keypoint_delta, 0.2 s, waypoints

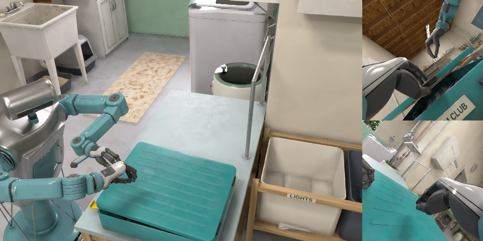R -215 874 893, 41 83 37, 67 -55 50, 0, tips 15 42 124, 21 52 125, 4 53 125. L -294 956 1040, 71 53 -46, -44 85 29, 18, tips 15 -30 124, 21 -63 125, 4 -63 125. Base. Camera 1893, -2 57 82, 100 4 0

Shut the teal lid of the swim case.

R521523552490508487496505494t501503499i500496499m500501500 L498512500505494499500501502t500498500i500500500m500501499 B501500500
